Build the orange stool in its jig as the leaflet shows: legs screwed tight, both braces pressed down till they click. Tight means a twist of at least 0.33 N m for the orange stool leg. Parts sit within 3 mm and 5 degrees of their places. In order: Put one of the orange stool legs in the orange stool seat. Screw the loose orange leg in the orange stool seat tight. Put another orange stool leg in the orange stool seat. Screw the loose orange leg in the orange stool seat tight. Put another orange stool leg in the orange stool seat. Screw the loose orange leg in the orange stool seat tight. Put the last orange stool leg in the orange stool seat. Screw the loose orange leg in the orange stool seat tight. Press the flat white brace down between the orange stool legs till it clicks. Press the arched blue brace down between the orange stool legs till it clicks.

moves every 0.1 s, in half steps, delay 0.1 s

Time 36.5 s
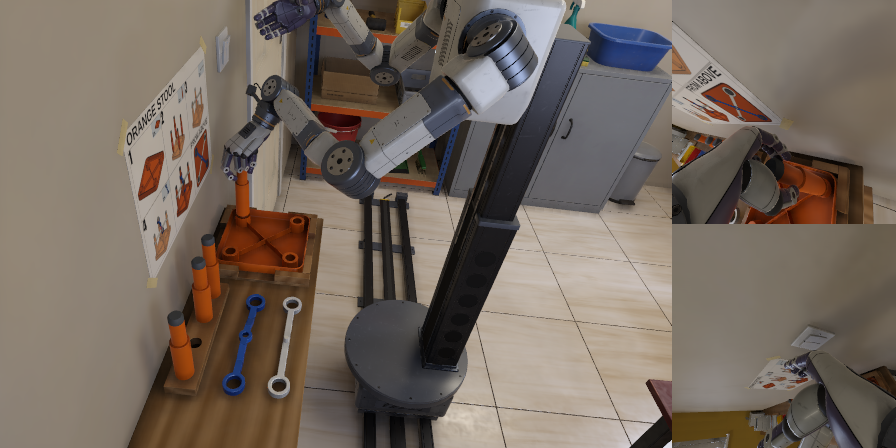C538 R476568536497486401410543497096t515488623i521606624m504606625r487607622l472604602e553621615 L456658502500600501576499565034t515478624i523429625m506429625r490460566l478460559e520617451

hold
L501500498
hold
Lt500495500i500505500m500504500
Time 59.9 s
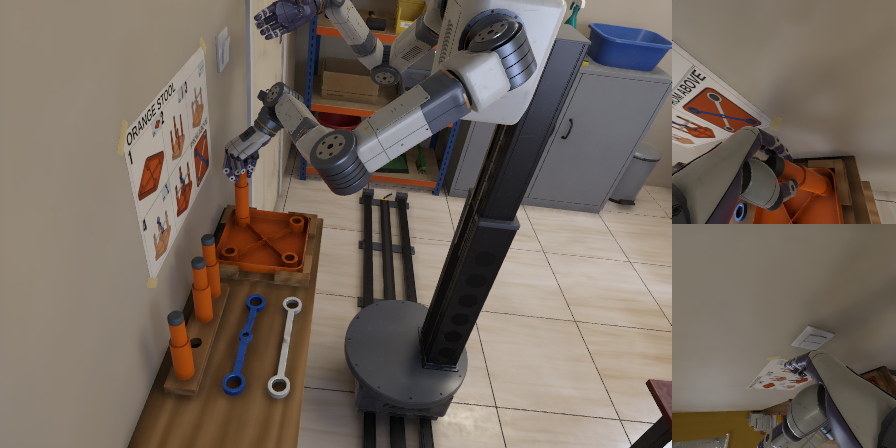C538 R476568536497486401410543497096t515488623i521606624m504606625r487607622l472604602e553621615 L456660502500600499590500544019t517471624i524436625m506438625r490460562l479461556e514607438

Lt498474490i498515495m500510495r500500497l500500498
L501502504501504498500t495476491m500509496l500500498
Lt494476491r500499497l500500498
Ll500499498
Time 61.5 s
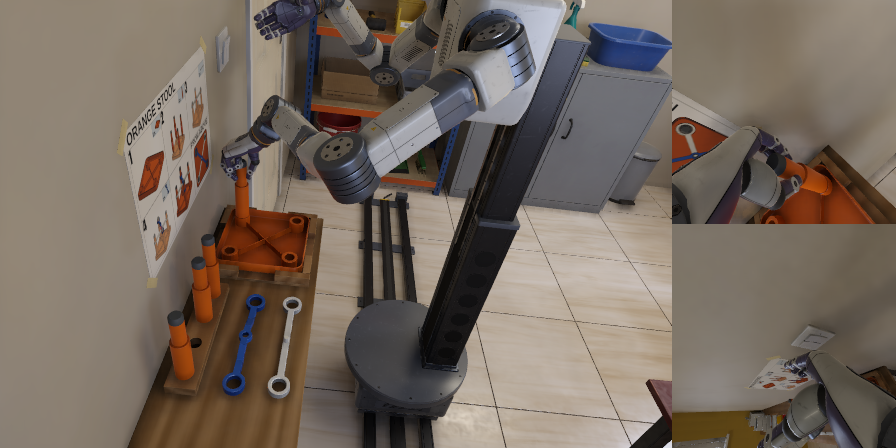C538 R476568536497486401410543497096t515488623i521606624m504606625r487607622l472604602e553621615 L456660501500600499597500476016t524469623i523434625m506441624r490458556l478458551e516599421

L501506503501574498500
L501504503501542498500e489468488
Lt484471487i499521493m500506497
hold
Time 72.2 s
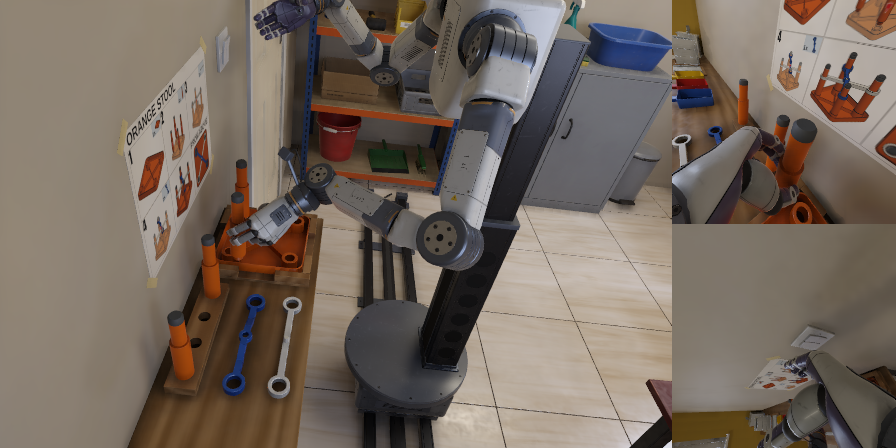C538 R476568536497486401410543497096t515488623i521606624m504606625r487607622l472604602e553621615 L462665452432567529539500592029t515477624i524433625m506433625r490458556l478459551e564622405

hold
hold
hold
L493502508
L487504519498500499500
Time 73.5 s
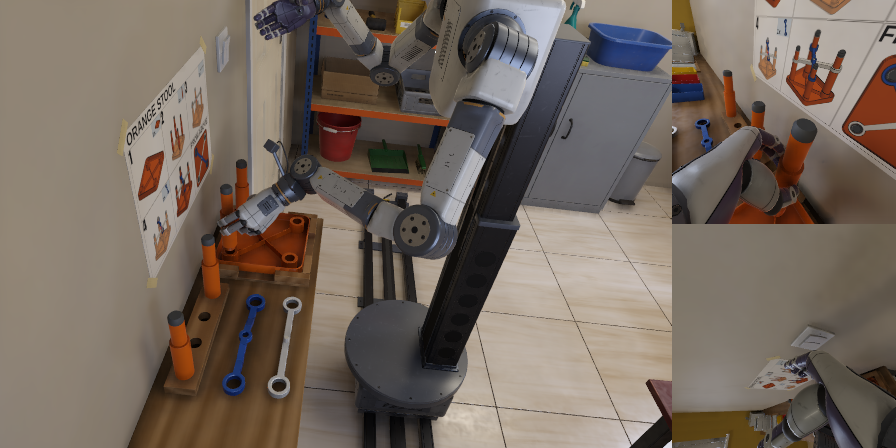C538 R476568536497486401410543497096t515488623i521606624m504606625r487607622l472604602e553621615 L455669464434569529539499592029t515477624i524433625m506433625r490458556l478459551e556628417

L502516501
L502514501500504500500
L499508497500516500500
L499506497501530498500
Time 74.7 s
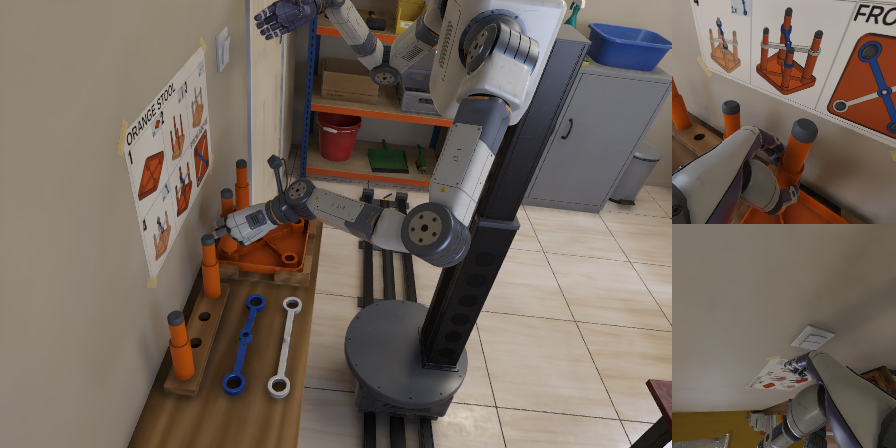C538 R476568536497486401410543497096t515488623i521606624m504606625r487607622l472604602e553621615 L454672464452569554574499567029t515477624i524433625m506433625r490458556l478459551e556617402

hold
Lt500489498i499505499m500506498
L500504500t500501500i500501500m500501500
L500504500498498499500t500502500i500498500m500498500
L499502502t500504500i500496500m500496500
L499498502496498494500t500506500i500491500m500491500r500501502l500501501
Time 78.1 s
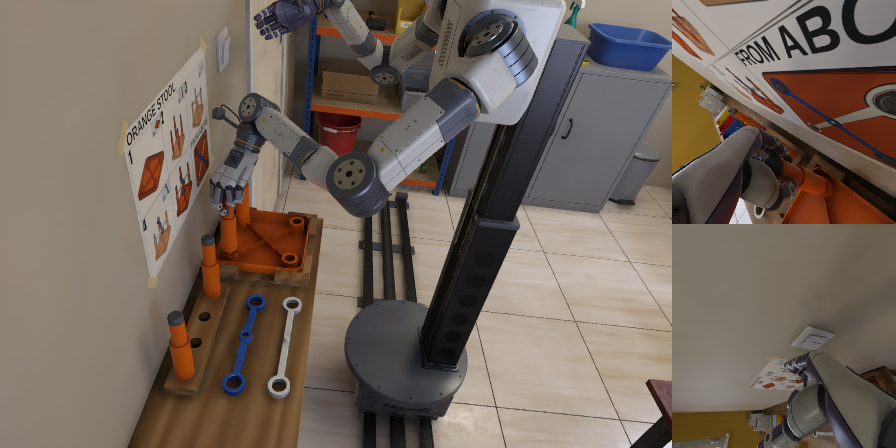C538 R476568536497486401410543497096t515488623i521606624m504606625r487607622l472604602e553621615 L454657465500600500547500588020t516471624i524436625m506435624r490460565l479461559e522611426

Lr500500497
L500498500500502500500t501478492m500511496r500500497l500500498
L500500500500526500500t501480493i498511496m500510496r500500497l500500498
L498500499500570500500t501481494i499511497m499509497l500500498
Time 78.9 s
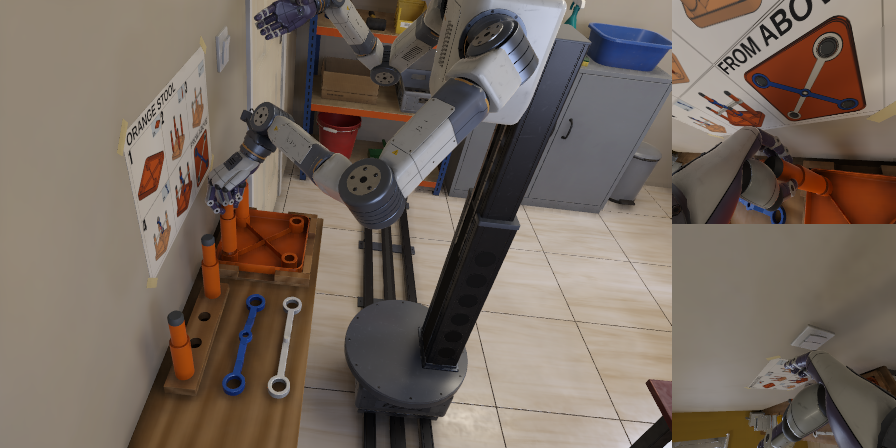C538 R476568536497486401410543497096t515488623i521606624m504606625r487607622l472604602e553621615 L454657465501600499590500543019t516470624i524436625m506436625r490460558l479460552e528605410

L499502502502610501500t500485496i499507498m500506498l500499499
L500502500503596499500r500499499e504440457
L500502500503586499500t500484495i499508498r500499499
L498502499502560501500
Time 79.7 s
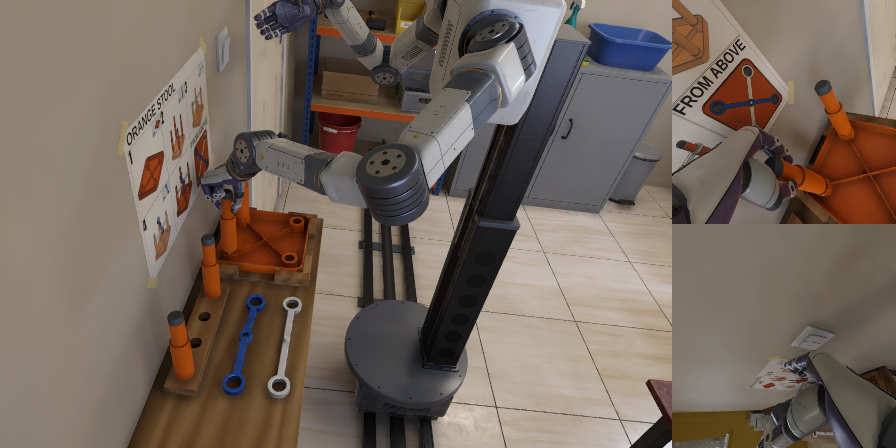C538 R476568536497486401410543497096t515488623i521606624m504606625r487607622l472604602e553621615 L454657465500600500583500444019t516471624i524436625m506436625r490457556l478458551e532589396

L498502499500490500500t500494498i499503499m500502499
L500502500500462500500t500501500i500499500m500499500
L500502500500430500500t500502500i500497500m500497500
L500502500500408500500t501504500i500495500m500496500
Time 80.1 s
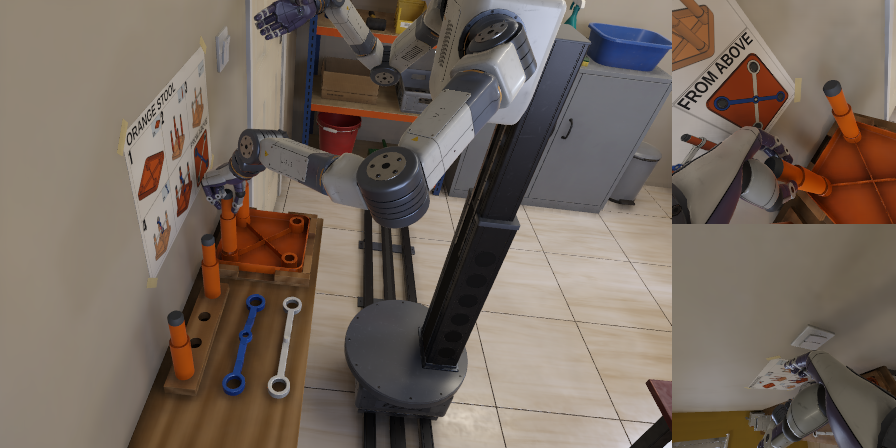C538 R476568536497486401410543497096t515488623i521606624m504606625r487607622l472604602e553621615 L454658465500600500591500460022t515472624i524435625m506435625r490457556l478458551e532591396

L498500499500394500500t501506500i500493500m500494500r500502503l500501502
L497498501499386502500t500505500i500495500r500501503l500502505
L499498502497384501500t499502500i500498500r500502506l500501504
L501500503498384499500r500501503e460548594
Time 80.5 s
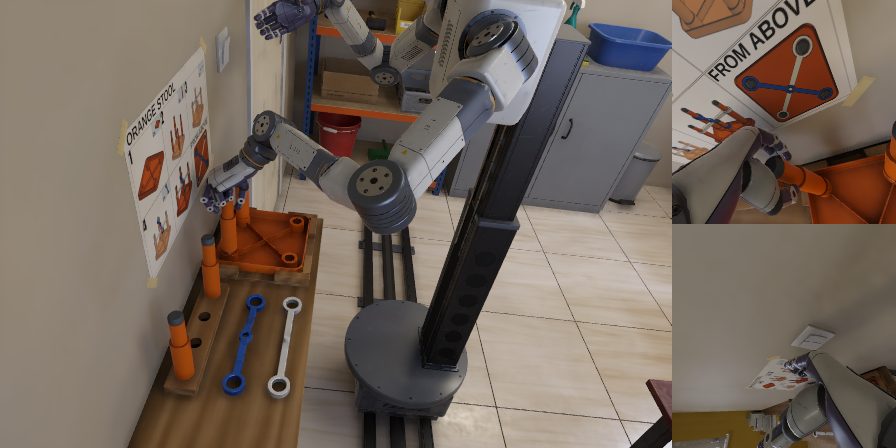C538 R476568536497486401410543497096t515488623i521606624m504606625r487607622l472604602e553621615 L454658465500600501594500533034t516478624i524429625m506429625r490458559l478460554e530602405

L501500503498384499500l500500502
L500498500498406499500r500500502
L502498501498448499500
Ll501500502
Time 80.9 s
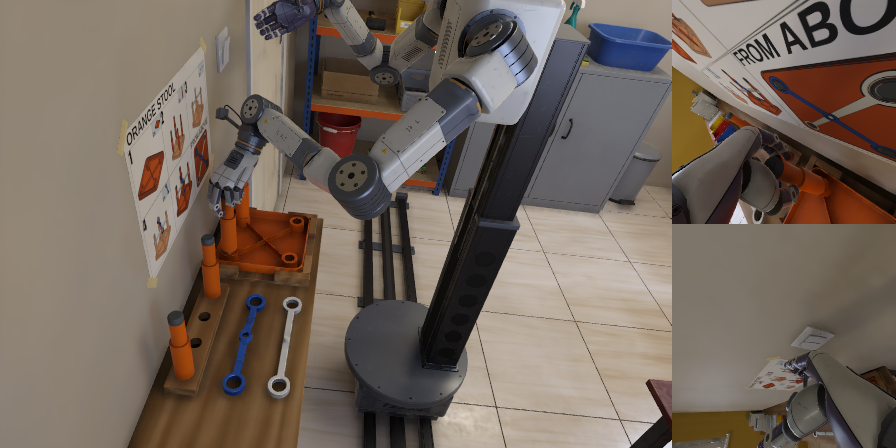C538 R476568536497486401410543497096t515488623i521606624m504606625r487607622l472604602e553621615 L454657465499600501549500587034t515478624i524429625m506428625r490459562l478460557e523610424

Lr500500502
L500500500
Lt500496500i500504500m500504500r500501503l500501502
hold
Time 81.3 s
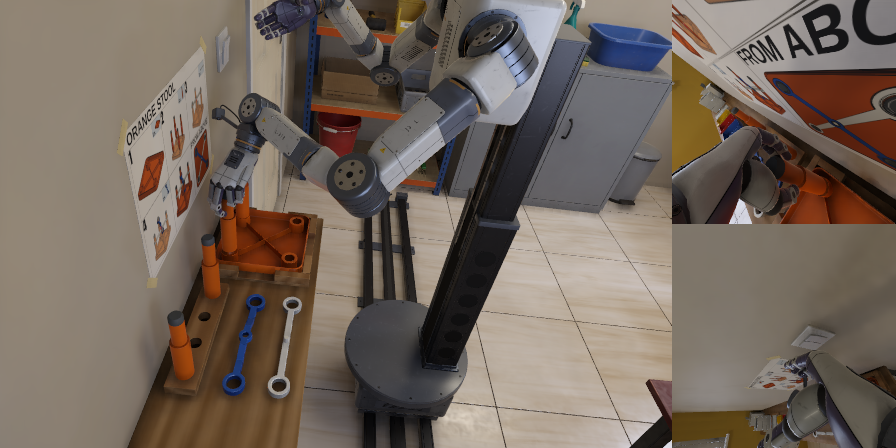C538 R476568536497486401410543497096t515488623i521606624m504606625r487607622l472604602e553621615 L454657465499600500546500589034t515477624i524429625m506428625r490459564l479460558e523611426

L500500500500502500500t500496500i500504500m500504500
Lt500496500i500505500m500504500
L501500498500502500500t500496500m500504500
L500500500501504498500t500501500i500504500m500504500
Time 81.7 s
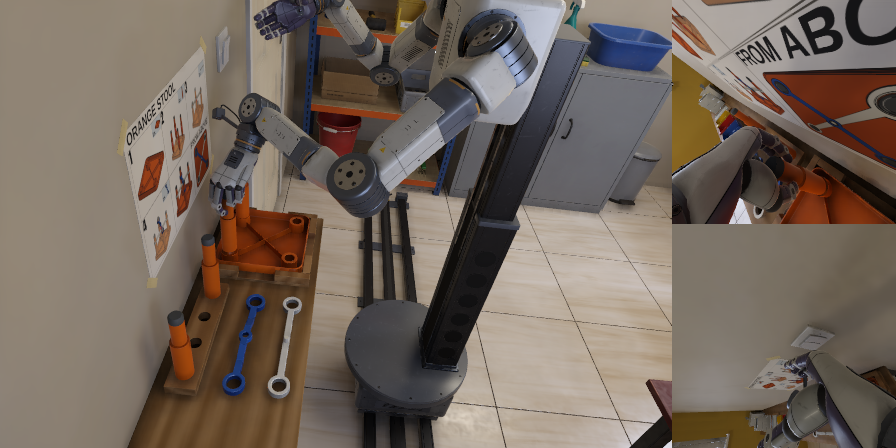C538 R476568536497486401410543497096t515488623i521606624m504606625r487607622l472604602e553621615 L454657465499600500547500588023t515473624i524435625m506434625r490460566l478461560e523611426

L500502500501508498500t500491498i499504499m500503499r500500499l501500499
L500502500500544500500t501481494i498508497m500506497r500500497l501500497e512484460
L500502500500586500500t502475492i498510496m500508496
L501500498500610500500t502478492r500500497l501500497
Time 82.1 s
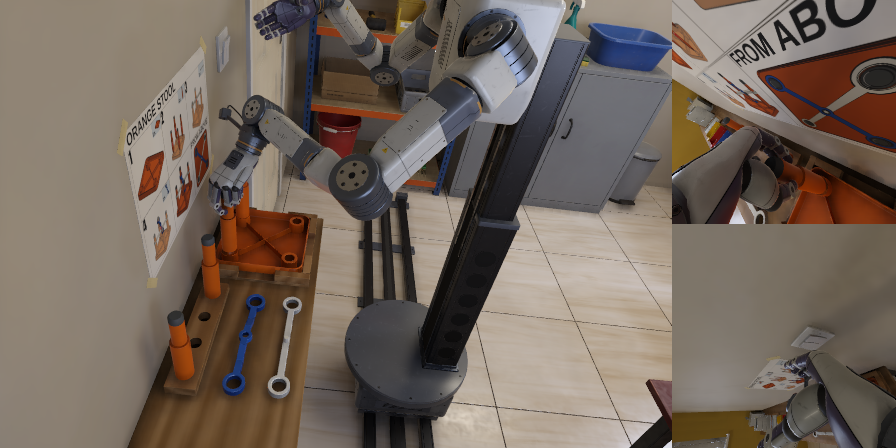C538 R476568536497486401410543497096t515488623i521606624m504606625r487607622l472604602e553621615 L454657465500600500565500576020t515471624i523436625m506436624r490460564l479461558e524610422

L499502497500614500500t502476491i498512496m500510496r500500497l501500497e539454405
L498502499502616501500t502477492
L498502499502616501500r500500497l500500498
L498502499502604501500t501478493r500500497l500500498e512438445
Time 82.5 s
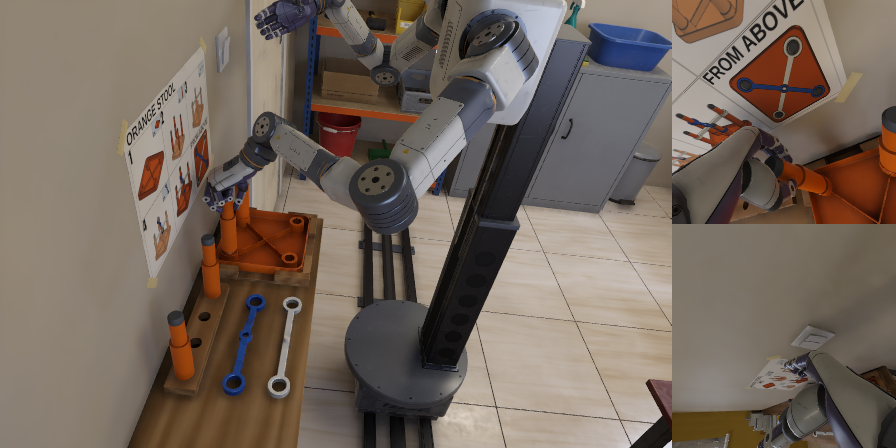C538 R476568536497486401410543497096t515488623i521606624m504606625r487607622l472604602e553621615 L454658465501600499600500505019t516470624i523436625m506436624r491460561l480461555e531601404

L500502500502590501500
L498502499503578499500t500480493i499511497m499508497r499499498l500499498
L497502501502548501500t500481494
L497500501502518501500
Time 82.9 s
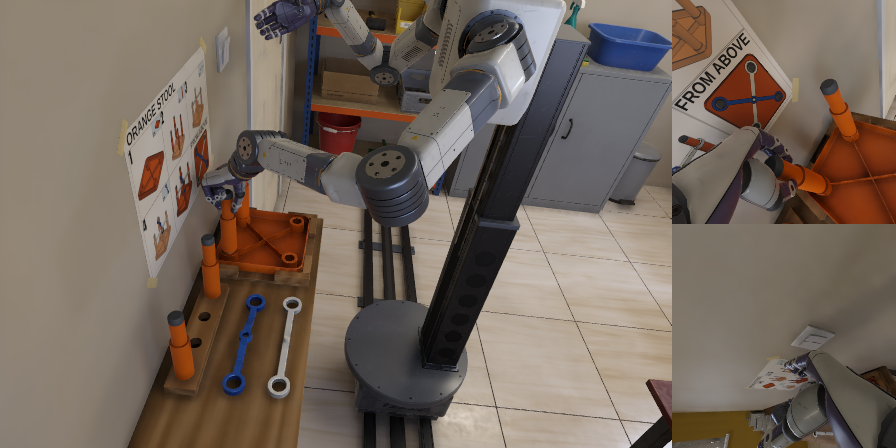C538 R476568536497486401410543497096t515488623i521606624m504606625r487607622l472604602e553621615 L454658465500600499585499447019t516470624i524436625m506437624r490460558l479460552e532590396

Lt500481494i499510497r500499499l500499499
Lt500485496i499508498m501505499
L498502499500500500500t499488497i499506499m501504499r500499499l500499499
Lt499486496i499507498r500499499l500499499
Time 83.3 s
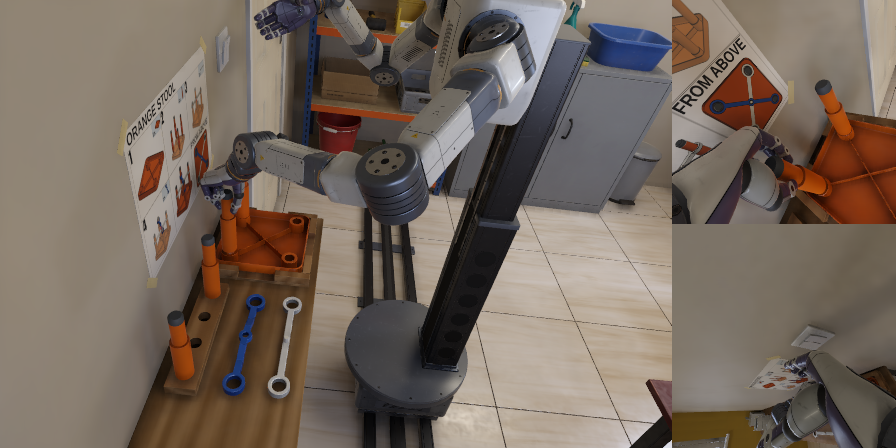C538 R476568536497486401410543497096t515488623i521606624m504606625r487607622l472604602e553621615 L454658465500600500583500444019t516471624i524436625m506437625r490459557l479459551e531589395

L500502500t499485496m500505498
L500502500500498500500t500492498i499504499m500503499
L500502500500496500500t501500500i499500500m500501500r500501501l500501501
L500502500500476500500t500502500i500498500m500498500
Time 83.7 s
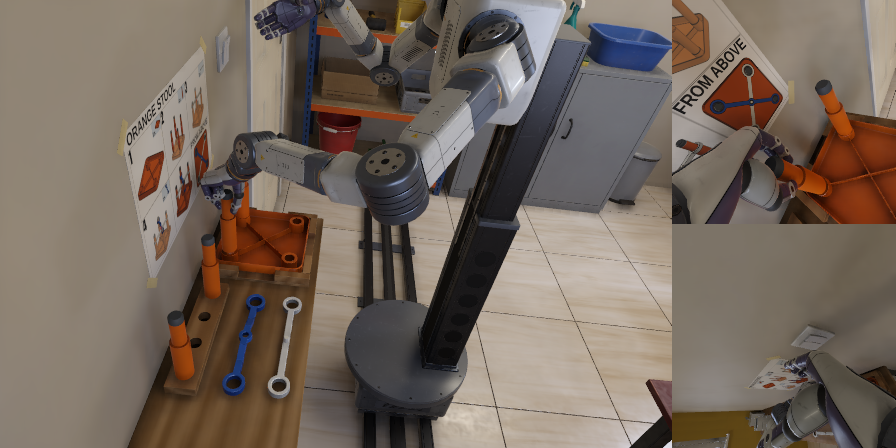C538 R476568536497486401410543497096t515488623i521606624m504606625r487607622l472604602e553621615 L454658465500600500583500444020t515471624i524436625m506436625r490458556l478458551e531589395

L502502501498444499500t500504500i500496500m500496500
L500502500500420500500t500506500i500493500m500493500r500500502l501500502
L497500501500402500500t500505500i500493500m500493500r500500502l500500503
L497498501499390502500t500502500i500496500m500496500r500500504l500501503
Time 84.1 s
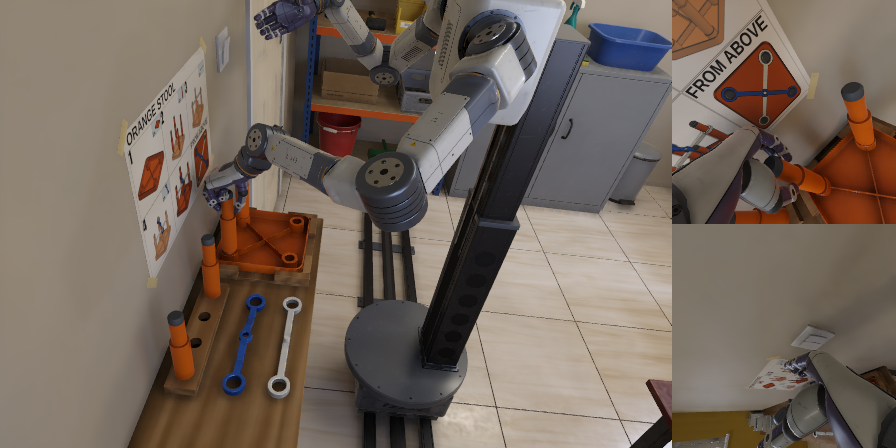C538 R476568536497486401410543497096t515488623i521606624m504606625r487607622l472604602e553621615 L454658465501600500599499483031t515477624i524430625m506431625r490459558l478459553e532594397

L499498502497384501500i500499500m500499500l501502503
L499498502497382501500l501502503
L499498502498384499500i500501500r500500502l501501503e458542600
L501500503498386499500r500500502
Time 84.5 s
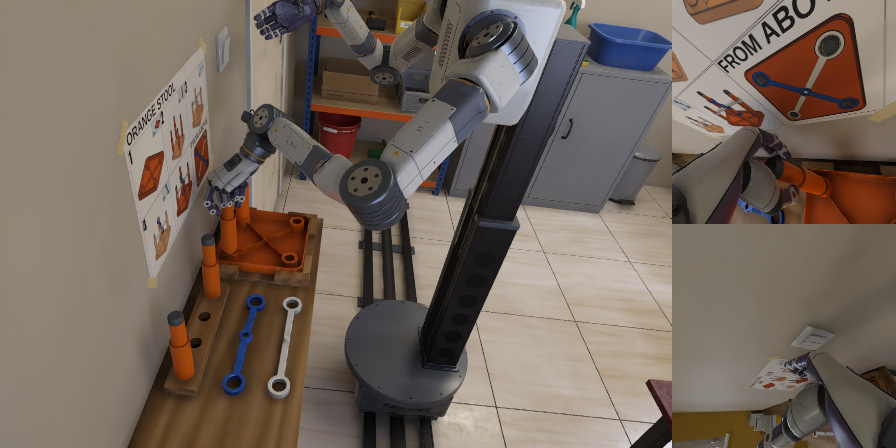C538 R476568536497486401410543497096t515488623i521606624m504606625r487607622l472604602e553621615 L454658465500600501580500560034t515478624i524428625m506428625r490459562l479462557e528605411

L502498501498424499500r500500502
L502500501498468499500r500500502l500500501
Lr500500502
Ll500499501
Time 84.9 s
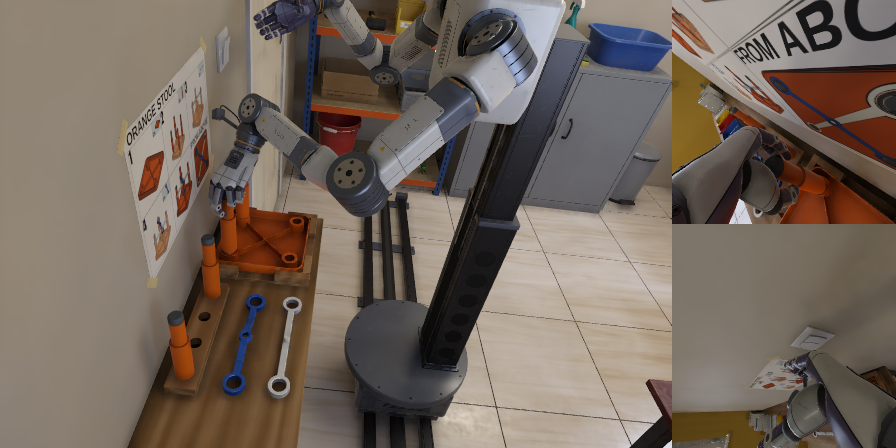C538 R476568536497486401410543497096t515488623i521606624m504606625r487607622l472604602e553621615 L454658465500600500546500589034t515478624i524429625m506428625r490460564l479462558e523610425

Lr500500501
Lt500495500i500505500m500504500
hold
L500500500500502500500t500495500i500505500m500504500
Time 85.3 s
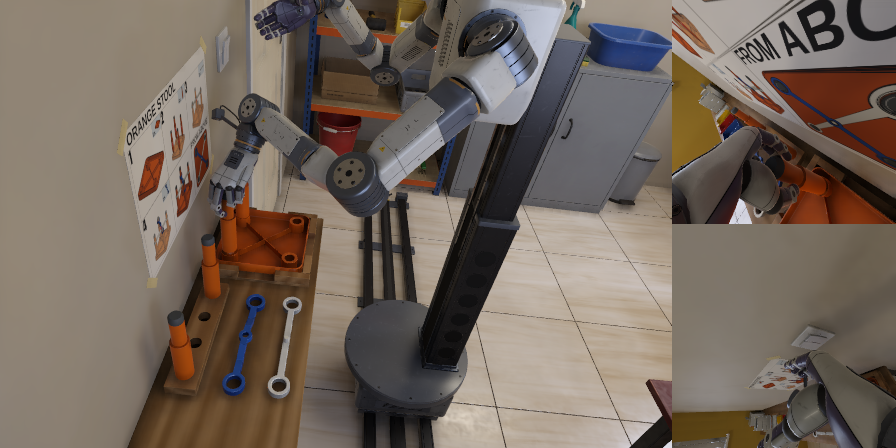C538 R476568536497486401410543497096t515488623i521606624m504606625r487607622l472604602e553621615 L454658465500600500546500589029t515475624i524431625m506430625r490460565l479461559e522610426

L500500500500504500500t500496500i500505500m500504500
Lt500496500m500504500
L500500500500502500500t500501500i500501500m500504500
L500502500500522500500t500491498i499504499m500503499
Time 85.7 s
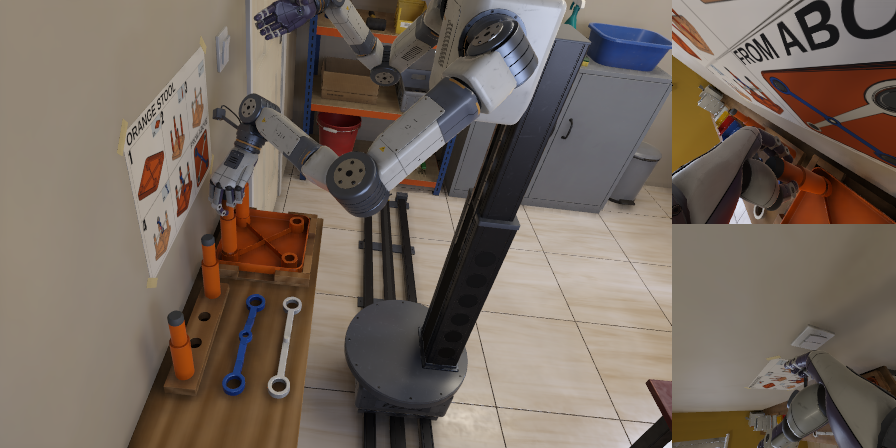C538 R476568536497486401410543497096t515488623i521606624m504606625r487607622l472604602e553621615 L454658465500600500548500588022t515472625i524435626m506435625r490460566l479461559e522610425

L498502499500566500500t501482494i498509497m500506497r500500497l500500497e519478437
L499502497500602500500
L501500498500614500500t501481494i499510497m500507497l501500497
L501500498501616498500t501480494m499508497r500500497l501499498
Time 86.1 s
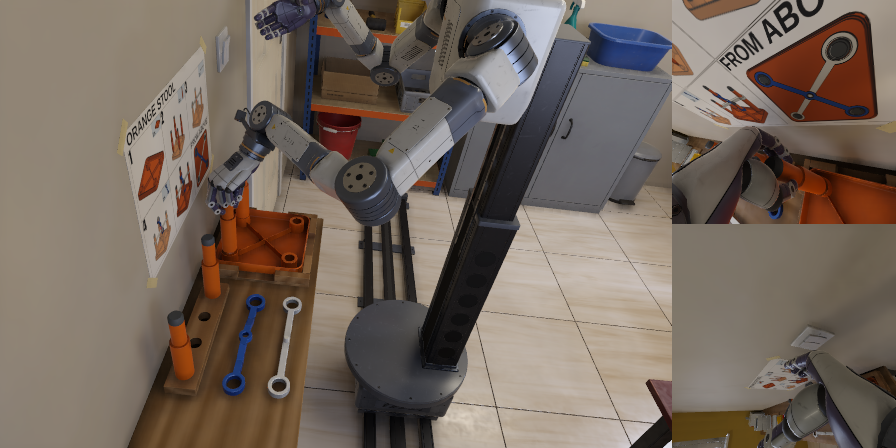C538 R476568536497486401410543497096t515488623i521606624m504606625r487607622l472604602e553621615 L454658465500600499584500554019t516471624i524437625m506436624r490460563l479461557e526606415

L499502497501618498500t501478493i498511497l501499498e532440418
L498502499502612501500t501479493r500500497l500500498
L499502497502598501500t501480493i498510497r499500497l500500498e507438454
L499502497503586499500t501481494m500507498l500500498
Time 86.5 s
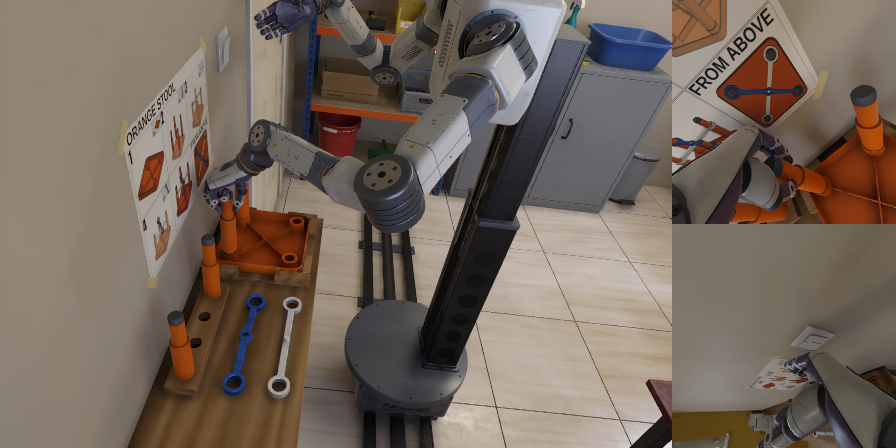C538 R476568536497486401410543497096t515488623i521606624m504606625r487607622l472604602e553621615 L454658465500600499597499477019t516470624i524437625m505436624r491460560l479460554e532596399

L496500499503564499500t501482495i499509497r500499497l500499498
L496500499502532501500t500483495m501506498r500499498
Lt500483495l500499499
Lt500484495i498508498m500505498r500499499l500499499
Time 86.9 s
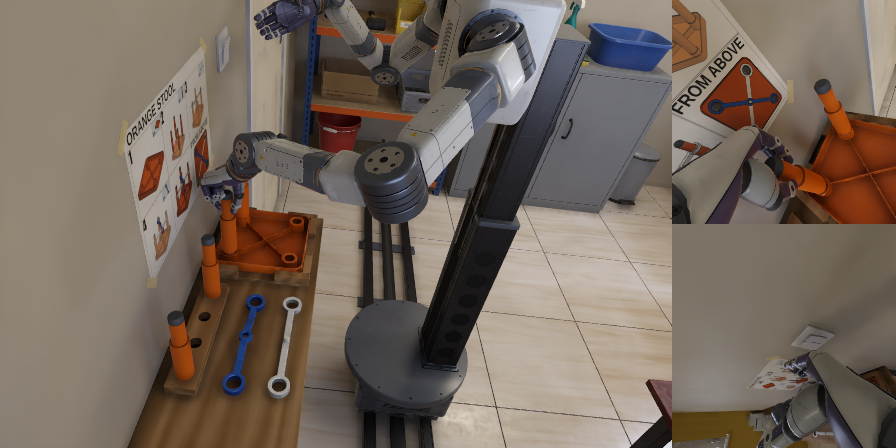C538 R476568536497486401410543497096t515488623i521606624m504606625r487607622l472604602e553621615 L454658465500600499582500443019t516471624i524437625m506437625r490459557l479459552e531588396

Lt499487496i498506498m500504498
Lt499492498i499504499m500502499
L498500499500496500500t500497500i500502500m500501500
L498500499500488500500t500501500i501499500m500499500r500501501l500500501
L500502500500460500500t500503500i500497500m500497500
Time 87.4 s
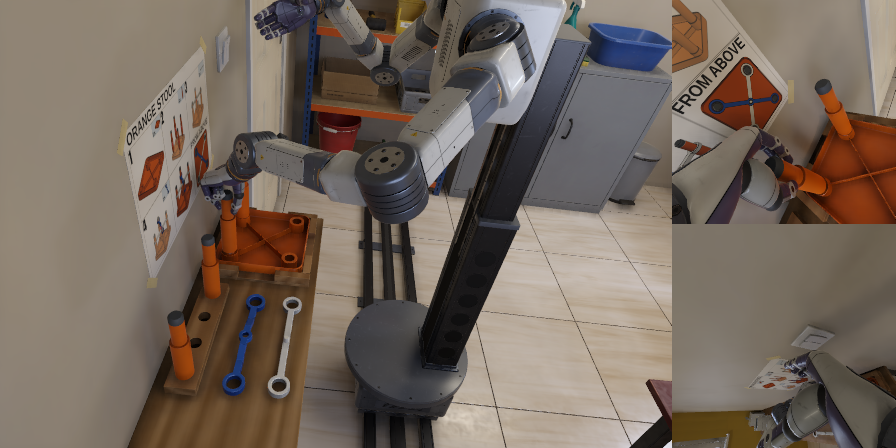C538 R476568536497486401410543497096t515488623i521606624m504606625r487607622l472604602e553621615 L454658465500600499584500445021t516472625i524436626m506436625r490458556l478458551e531588396

L500502500500432500500t500504500i500495500m500495500
L500500500500410500500t500505500i499493500m500494501r500501502l500501501
L500498500500394500500r500501506l501503503
L499500502499384502500i500498500m500498500l500501503
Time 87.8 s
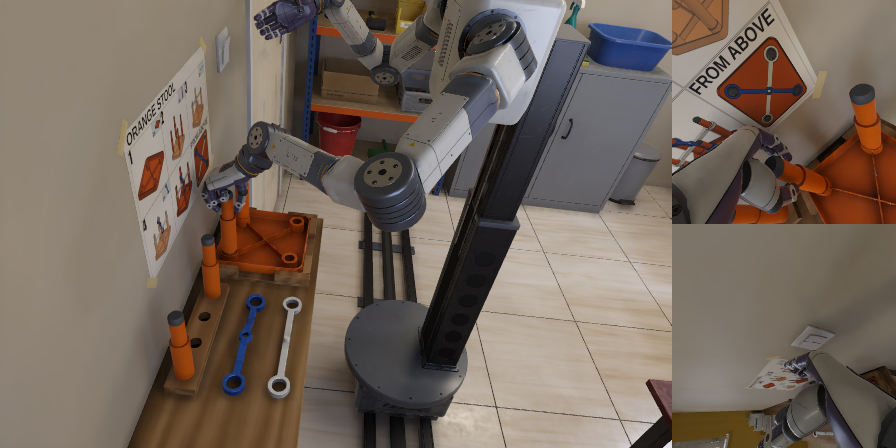C538 R476568536497486401410543497096t515488623i521606624m504606625r487607622l472604602e553621615 L454658464501600500600499492032t516477625i524430626m506430625r490460558l478459552e532594398

L499500502497382501500r500500503l500501502
L499500502498382499500r500500502l500500502
L501500503498384499500r500500502e457540602
L503500503498404499500t499500500l501500502
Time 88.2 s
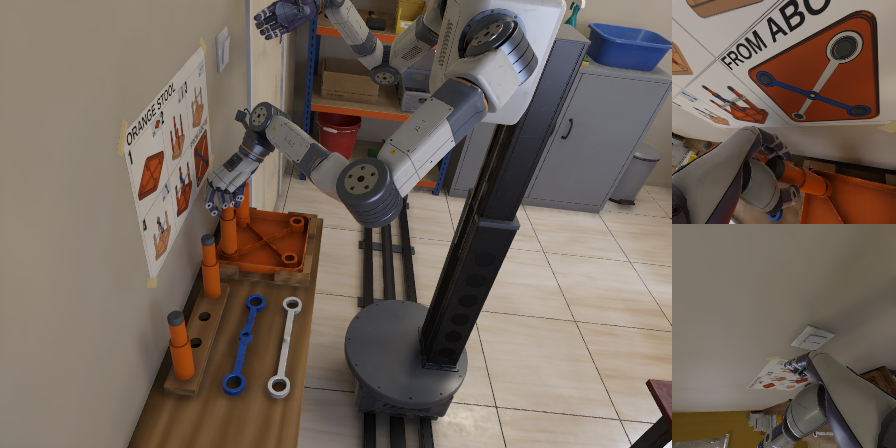C538 R476568536497486401410543497096t515488623i521606624m504606625r487607622l472604602e553621615 L454658465500600501573499569034t516478625i524429626m506429625r491460563l478461556e527606414

L501498503498448499500r500500502
Ll500500502
Ll500500502
hold
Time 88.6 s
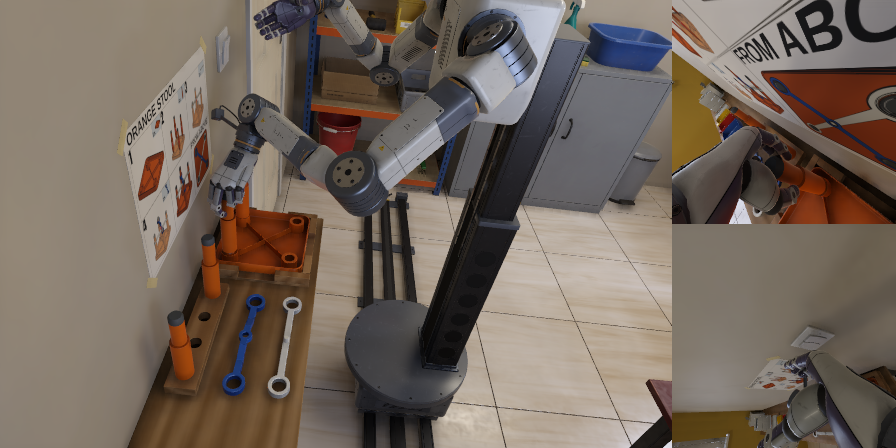C538 R476568536497486401410543497096t515488623i521606624m504606625r487607622l472604602e553621615 L454658465500600500546500589034t515478625i524429626m506429625r491460566l479461558e522610425

Lt500494500i499506500m500504500
L499500502498502499500l500500501
Lt500494500i500506500m500504500
L500500500500502500500t500495500i500504500m500504500
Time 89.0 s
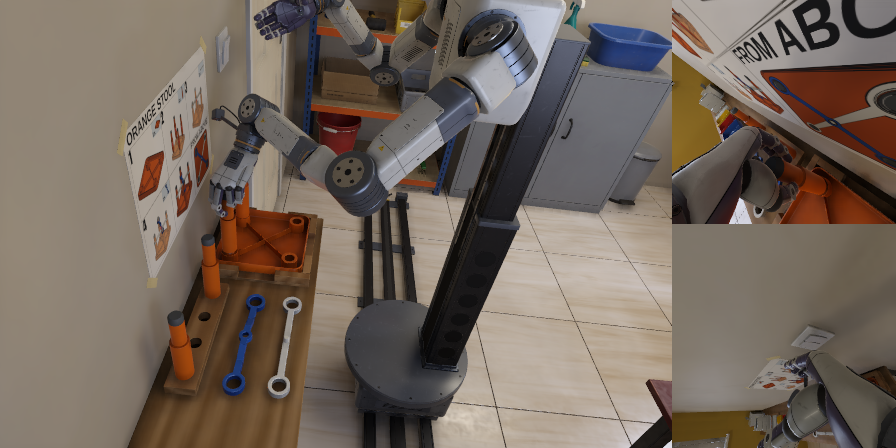C538 R476568536497486401410543497096t515488623i521606624m504606625r487607622l472604602e553621615 L454658465500600500546500589026t515474625i524433626m506432625r491460566l479461559e522610425

Lt500499500i500501500m500504501
L501502498500504500500t501496499i499503499m500501500
L500502500500508500500t501486496i499508498m500504498r500499498l501500498
L500502500500544500500t501482494i499509497m500505497r500500497
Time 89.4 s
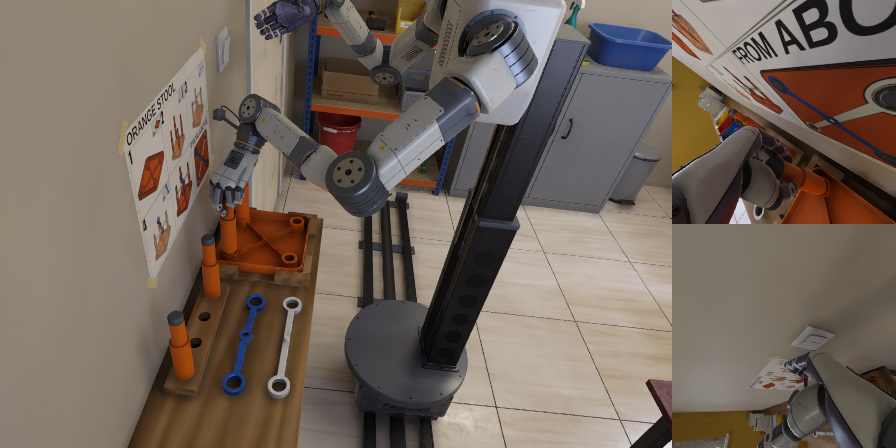C538 R476568536497486401410543497096t515488623i521606624m504606625r487607622l472604602e553621615 L454658465500600500548500588022t515473625i524435626m506435626r491460566l478461560e522610425

L501502498500586500500t501485496l501500497e527472420
L501502498500610500500t501484495i499510497m500506497r500500497
L499502497501616498500t501483495m500507498r500500497l500500498
L499502497501616498500t501481494i498511497l500500498e537446415
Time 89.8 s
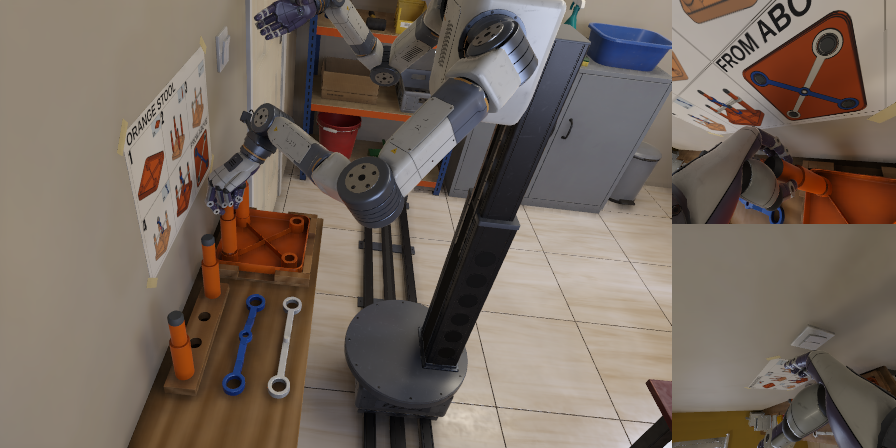C538 R476568536497486401410543497096t515488623i521606624m504606625r487607622l472604602e553621615 L454658465500600499589500545019t515471624i524436625m506436624r491460562l479461556e527605412

L498502499502614501500i498510497r499500497l500500498
L500502500502604501500t501482495l500499498e514438446
L501502498503590499500t501483495m500506498r500499497l500499498
L498502499503578499500t501484496i499509498r500499498l500499498
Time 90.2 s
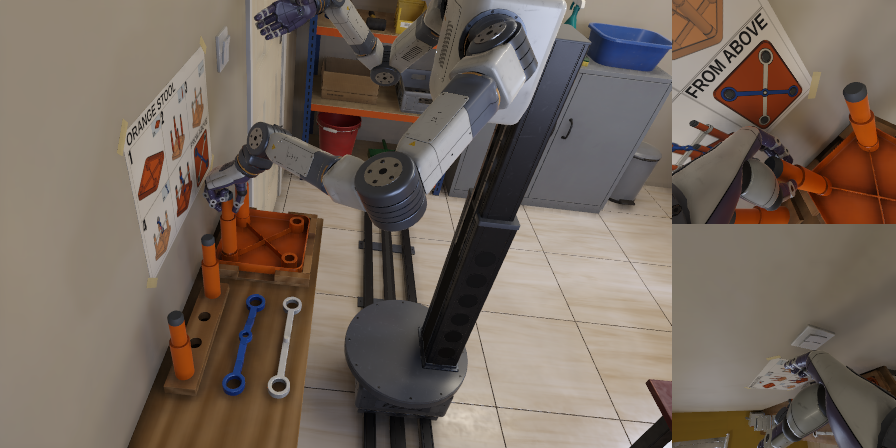C538 R476568536497486401410543497096t515488623i521606624m504606625r487607622l472604602e553621615 L454658465500600499595499470019t515470624i524437625m506436625r490460559l479460554e532594398

L498502499502550501500t501485496m500505498l500499498
L498500499i499508498r500499499l500499498
Lt500486496i498507498m500504498
Lt500488497r500499499
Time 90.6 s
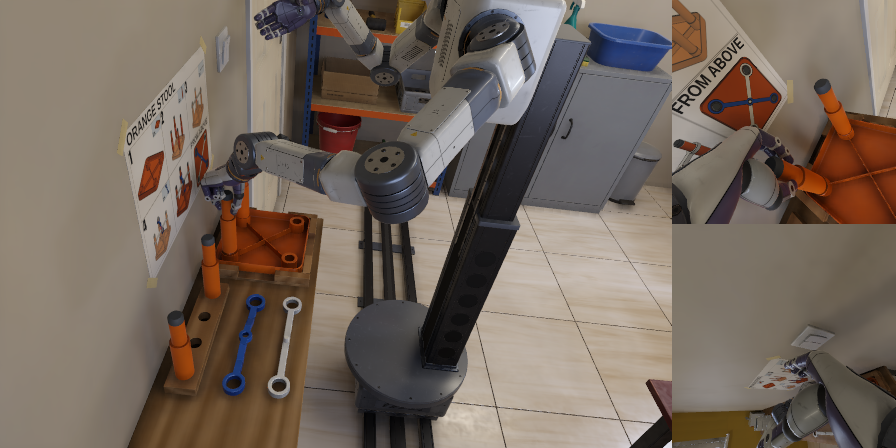C538 R476568536497486401410543497096t515488623i521606624m504606625r487607622l472604602e553621615 L454658465500600499583500444019t515471624i525437626m507436625r490459557l478459551e531588396

Lt500489497i498506498m500503499r499499499
hold
Lt500492498i499505499m500502499
L498502499500498500500t500497500i500502500m500501500r501500500
L498502499500490500500t500501500i500499500m500499500
L500502500500460500500t500503500i500497500m500497500
L500502500500430500500t500504500i500495500m500495500
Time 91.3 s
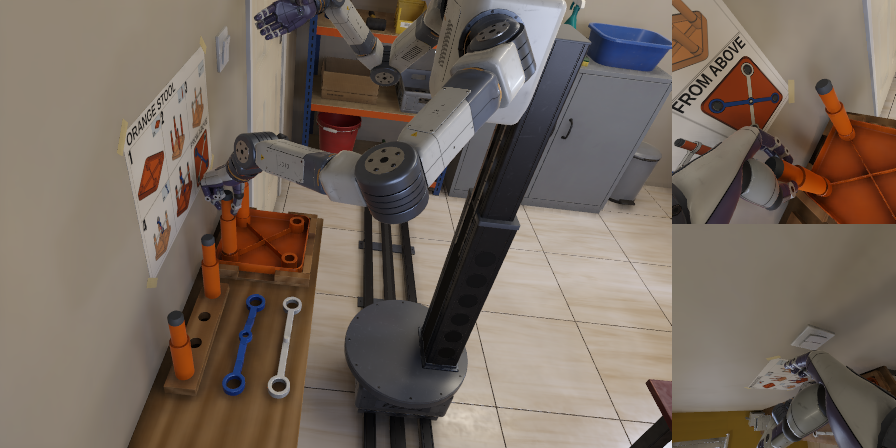C538 R476568536497486401410543497096t515488623i521606624m504606625r487607622l472604602e553621615 L454658465500600500584500446022t515473625i524436626m507435625r491458556l478458551e531588396

L500500500500410500500t500506499i500492499m500493500r499500503l500501504
L500498500500396500500t500504499i500495499m500496500r499501504l500501503
L499498502499388502500t500502500r500501507l501502506
L499500502497382501500l500501503
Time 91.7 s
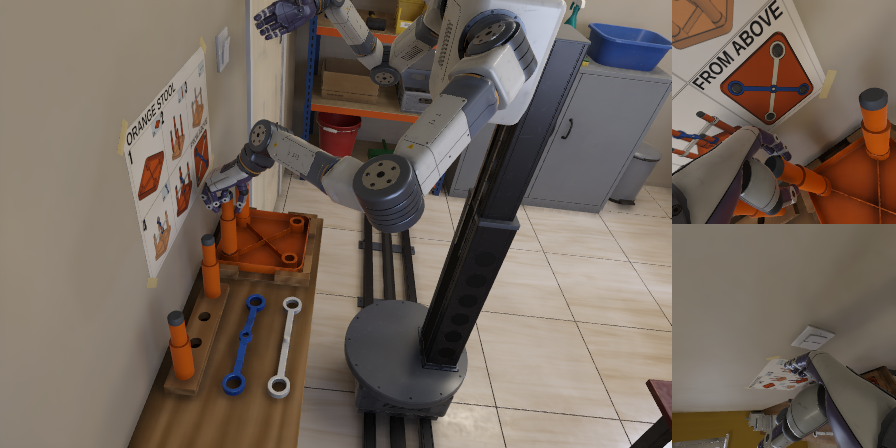C538 R476568536497486401410543497096t515488623i521606624m504606625r487607622l472604602e553621615 L454658464501600500600499502034t515478624i524428625m507429625r490459559l478459554e531597401

L499500502498384499500r500501504l500500503e458546593
L501500503498384499500r500500502l500500502
L499498502498404499500r500500502
L503500503498448499500
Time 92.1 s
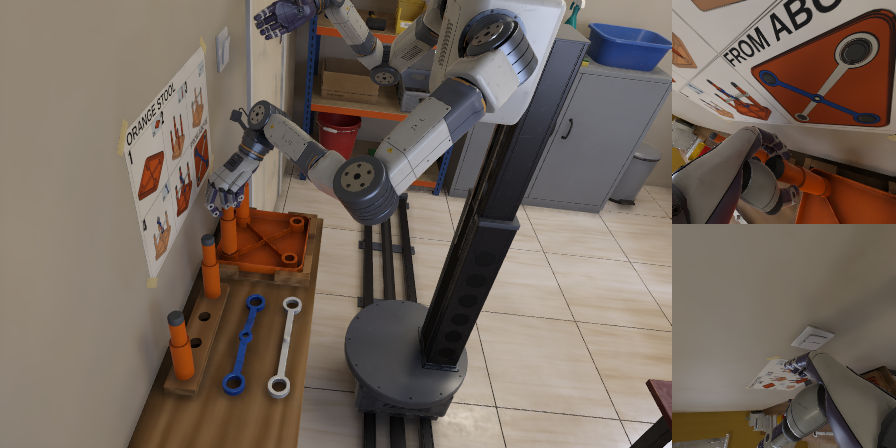C538 R476568536497486401410543497096t515488623i521606624m504606625r487607622l472604602e553621615 L454658465499600501566500576035t515478625i524428625m507429625r490460564l478460558e524608419

L502500501498484499500l501500501
hold
L501500498499500497500
hold
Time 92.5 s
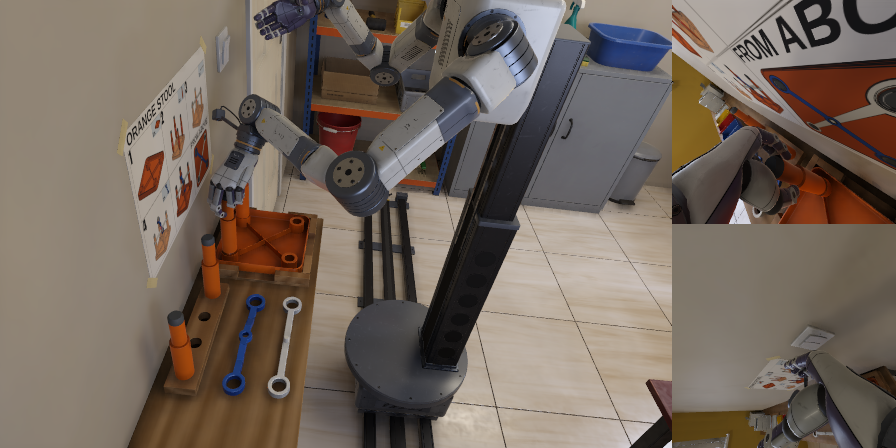C538 R476568536497486401410543497096t515488623i521606624m504606625r487607622l472604602e553621615 L454658465499600500546500589035t515478625i524428625m507429625r490460566l479461559e522610425

hold
hold
hold
L500500500t500494500i500509501m500504501
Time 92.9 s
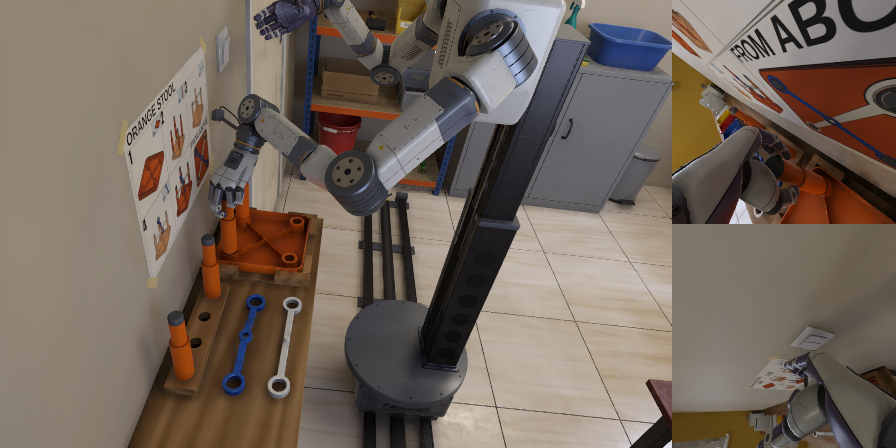C538 R476568536497486401410543497096t515488623i521606624m504606625r487607622l472604602e553621615 L454658465500600499546500589035t515478625i524428625m507429625r490459566l479461559e522610426

L500500500500502500500
Lt500494500i500505500m500505500
L500500500500502500500t500495500i500503500m500506500
L500500500500502500500t500495499i499505499m500503499
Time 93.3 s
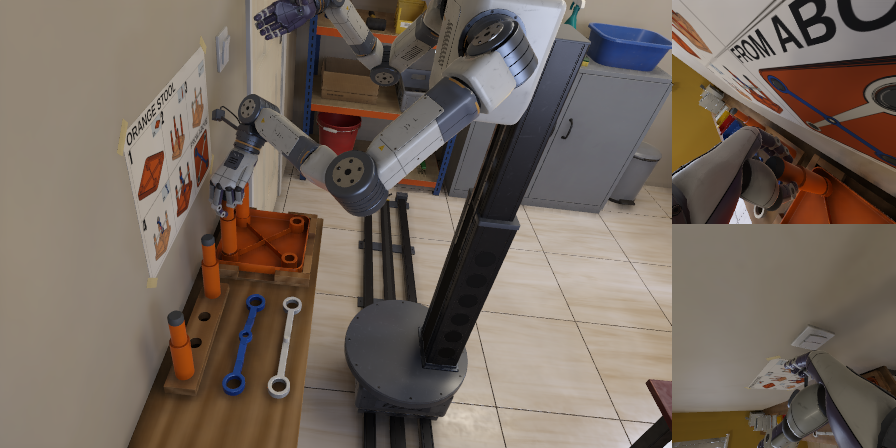C538 R476568536497486401410543497096t515488623i521606624m504606625r487607622l472604602e553621615 L454658465500600499547500588024t515473625i524435626m507433626r490459566l479461559e522610425

L500500500500510500500t501490497i499509498m499504498r500500497l500500498
L498502499502548501500t501487496i499510497m499505497e514484454
L498502499502590501500t501488496i499508497m500504498l500500497
L501500498500612500500i499509498m500504499r499500497
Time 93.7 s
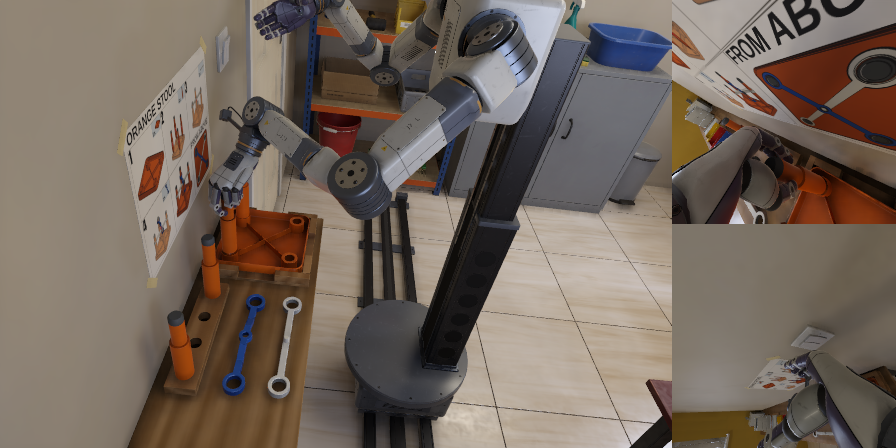C538 R476568536497486401410543497096t515488623i521606624m504606625r487607622l472604602e553621615 L454658465500600500566500575020t514471624i524437626m506436624r491460563l479460557e523609422

L500502500500616500500t502486496m500504499l501499498e538452407
L500502500500618500500t502483495i498511497m500506498r500500497l501499498
L500502500503614499500t502482495r500499497l500499498
L500502500503602499500t501483495l500500498e513440449
